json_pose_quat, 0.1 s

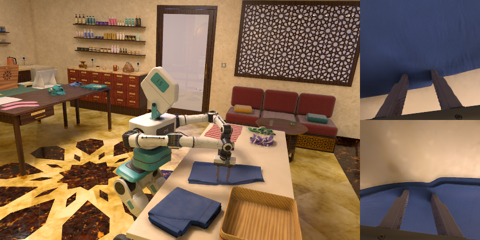R 573 30 22, -7 16 -99, -92 -40 0, 48. L 484 237 21, 0 0 -100, -92 -40 0, 50. Base. Camera 1102 -1353 857, -51 81 -30, 84 54 5
{"right": {"position": [0.573, 0.030, 0.022], "rotation": [0.047, -0.832, 0.548, 0.072], "gripper": 0.048}, "left": {"position": [0.484, 0.237, 0.021], "rotation": [0.001, -0.835, 0.550, 0.002], "gripper": 0.050}, "base": [0.000, 0.000, 0.000]}

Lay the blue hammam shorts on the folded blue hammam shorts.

{"right": {"position": [0.572, 0.030, 0.022], "rotation": [0.048, -0.832, 0.548, 0.072]}, "left": {"rotation": [0.001, -0.835, 0.550, 0.001]}}
